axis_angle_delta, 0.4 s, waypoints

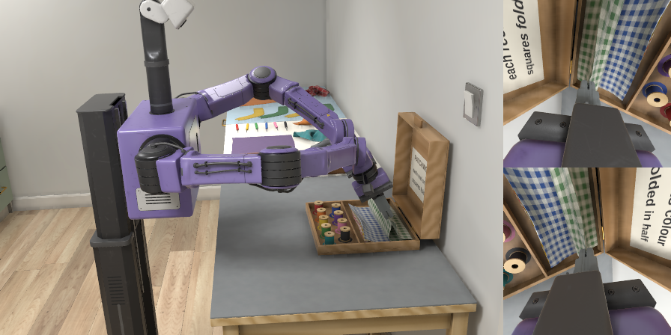R 655 -58 93, 45 1 -89, 89 2 45, 2. L 651 132 93, 46 1 -89, -89 -2 -46, 2. Base. Camera 309 -1480 762, -2 94 -34, 100 0 -5

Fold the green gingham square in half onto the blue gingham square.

right position: -2.6 0.0 -2.4; rotation: 0.10 0.99 0.03 0.9; gripper: 0.3
left position: -2.7 0.0 -2.4; rotation: -0.07 0.99 0.10 0.9; gripper: 0.3
base: 0.0 0.0 0.0
